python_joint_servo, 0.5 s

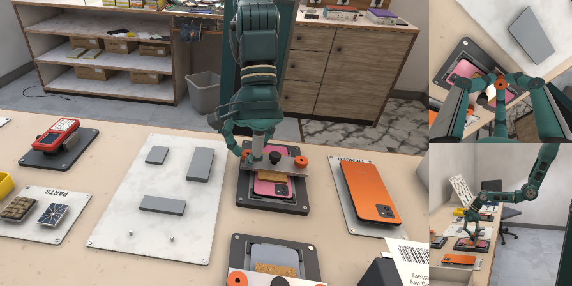R joints -23 11 79 5 -55 170, 454 167 852, -8 -5 -100, -85 -51 9, 19, tips 0 -17 152, 15 9 151, -16 9 152. Torso joints 820. Base. Camera 891 276 1208, -74 -31 -60, -41 91 3
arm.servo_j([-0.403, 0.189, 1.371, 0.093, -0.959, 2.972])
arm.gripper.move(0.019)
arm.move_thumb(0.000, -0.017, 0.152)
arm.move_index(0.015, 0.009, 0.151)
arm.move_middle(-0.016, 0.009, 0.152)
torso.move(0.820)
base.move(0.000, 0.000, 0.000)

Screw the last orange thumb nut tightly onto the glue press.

arm.servo_j([-0.385, 0.189, 1.392, 0.198, -1.003, 2.780])
arm.gripper.move(0.024)
arm.move_thumb(0.000, -0.020, 0.151)
arm.move_index(0.017, 0.010, 0.151)
arm.move_middle(-0.018, 0.011, 0.152)
